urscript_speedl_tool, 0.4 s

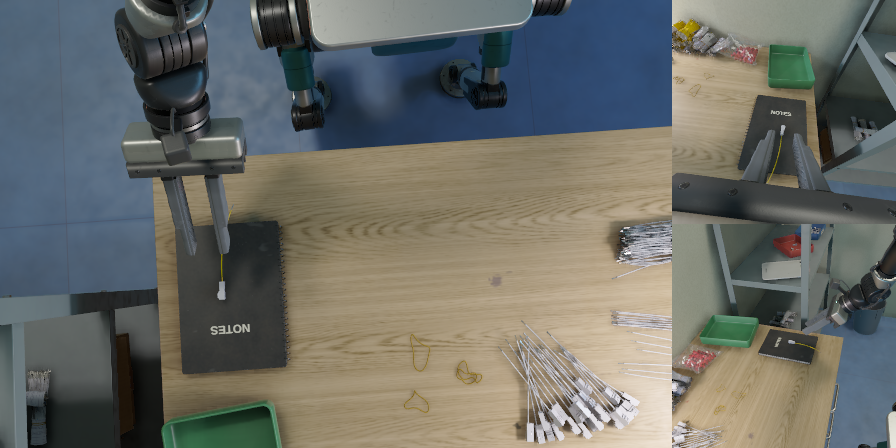R -161 814 46, 4 70 -71, -100 1 -5, 30. Camera 918, 0 100 8, 100 0 0

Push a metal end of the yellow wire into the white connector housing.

speedl(in_tool([-0.001, 0.000, -0.003, 0.00, 0.00, 0.00]), a=5)
rq_move(194)
